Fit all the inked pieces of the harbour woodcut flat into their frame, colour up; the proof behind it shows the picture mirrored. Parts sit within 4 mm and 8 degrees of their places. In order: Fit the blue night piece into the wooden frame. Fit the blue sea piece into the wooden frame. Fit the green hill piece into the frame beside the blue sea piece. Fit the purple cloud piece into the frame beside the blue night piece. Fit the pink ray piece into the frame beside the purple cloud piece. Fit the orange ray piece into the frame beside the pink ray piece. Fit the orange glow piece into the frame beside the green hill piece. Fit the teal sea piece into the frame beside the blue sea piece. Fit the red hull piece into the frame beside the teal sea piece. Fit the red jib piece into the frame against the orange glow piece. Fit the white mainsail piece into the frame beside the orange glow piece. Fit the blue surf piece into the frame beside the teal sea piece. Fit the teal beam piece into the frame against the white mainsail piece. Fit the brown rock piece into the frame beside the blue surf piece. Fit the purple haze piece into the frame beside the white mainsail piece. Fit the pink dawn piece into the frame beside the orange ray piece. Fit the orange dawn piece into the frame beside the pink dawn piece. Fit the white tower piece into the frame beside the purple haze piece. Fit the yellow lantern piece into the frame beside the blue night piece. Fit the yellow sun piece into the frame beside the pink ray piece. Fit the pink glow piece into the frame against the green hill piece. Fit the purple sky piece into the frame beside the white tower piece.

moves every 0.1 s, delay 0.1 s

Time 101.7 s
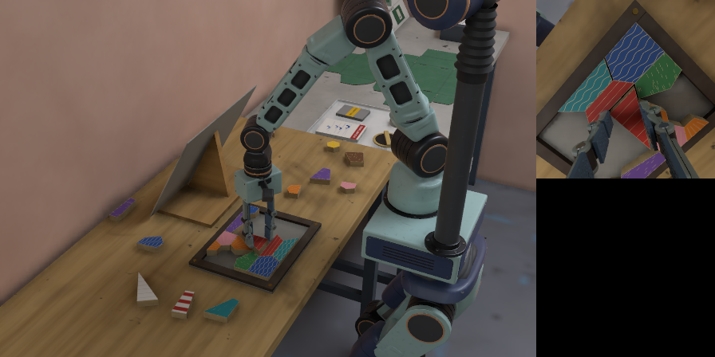C532 R493760591500600499415499447042e548622585

R501503497
R501501498
hold
hold
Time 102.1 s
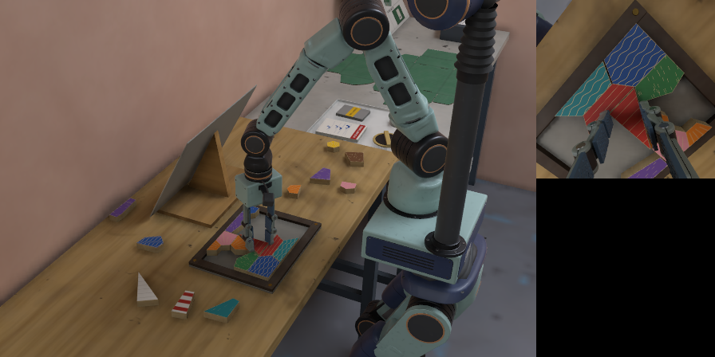C532 R493761590499600499415499447042e547622585

R500500500500500500510
R500500500500500500506
hold
hold
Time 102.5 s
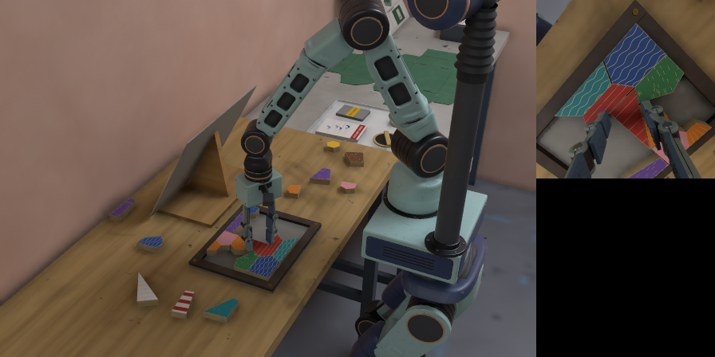C532 R493762590499600499415499447048e547622585

hold
hold
R498490498500500500510
R493480495
R479479487
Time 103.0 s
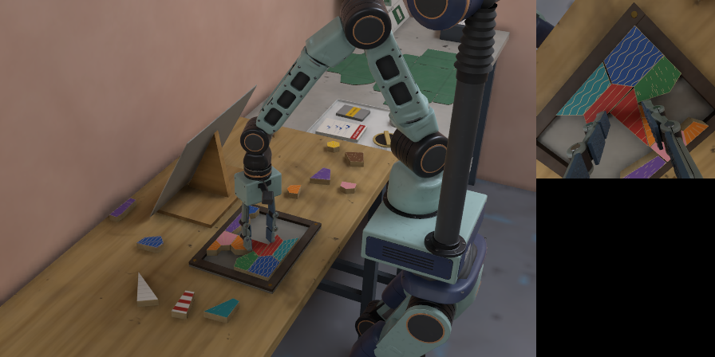C532 R493759590499600499415499447056e548622585

R466485479
R459492474e481514481
R458497473e477517480
R457499472
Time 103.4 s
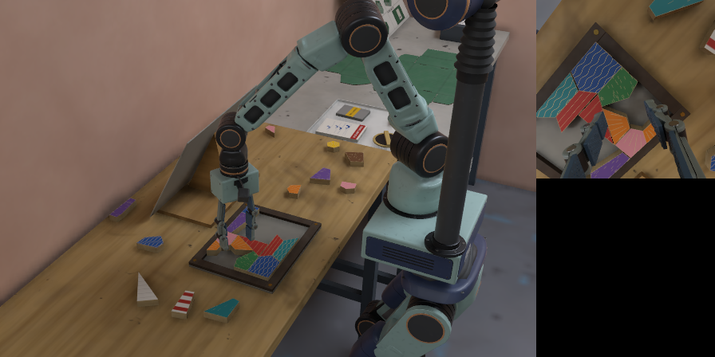C532 R478753580500600499415499447058e545624580

R456500473501500500500
R457500472
R457501471
R456501472
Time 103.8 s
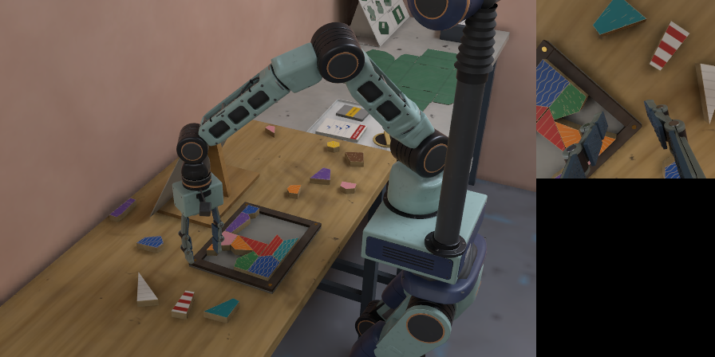C532 R459752568501600500415501447058e533634572

R457501474
R458502474
R458502473
R464503477
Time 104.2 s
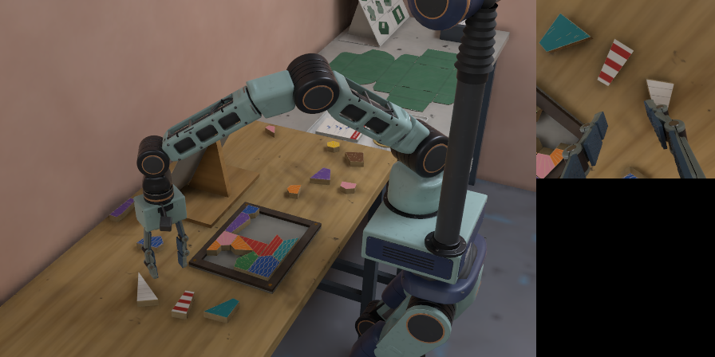C532 R441753555501600500415501447058e521648567

R470505482
R479506487
R487506492
R494504496
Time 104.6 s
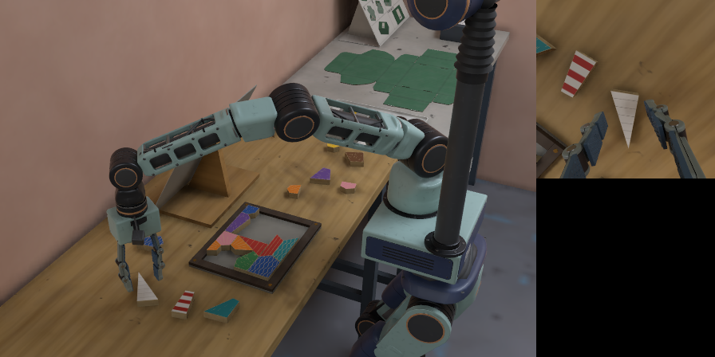C532 R429755548501600500415501447058e512663565

R497501499
hold
hold
R503506498
